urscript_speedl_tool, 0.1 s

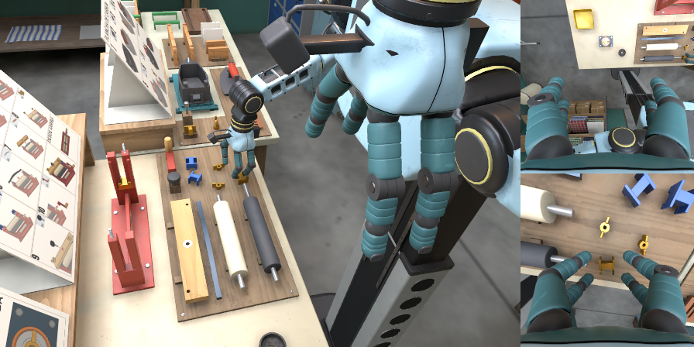R -12 764 819, -8 100 -4, -45 0 89, 42, tips 19 -29 131, 19 29 131, -19 29 131, -19 -29 131. L 98 217 233, 0 100 0, -22 0 98, 112, tips 19 66 131, 19 -66 131, -19 -66 131, -19 66 131. Base. Camera 1636, 5 69 72, 100 -7 0

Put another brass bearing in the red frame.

speedl(in_tool([-0.007, -0.005, 0.066, 0.01, -0.01, -0.04]), a=5) # right
rq_move(236) # right
set_thumb([0.000, 0.020, -0.001]) # right
set_index([0.000, -0.020, -0.005]) # right
set_middle([0.000, -0.028, -0.005]) # right
set_ring([0.000, 0.025, -0.005]) # right
speedl(in_tool([0.000, 0.000, 0.000, 0.00, 0.00, 0.00]), a=5) # left
rq_move(0) # left
set_thumb([0.000, 0.000, 0.000]) # left
set_index([0.000, 0.000, 0.000]) # left
set_middle([0.000, 0.000, 0.000]) # left
set_ring([0.000, 0.000, 0.000]) # left
set_base([0.000, 0.000, 0.00])
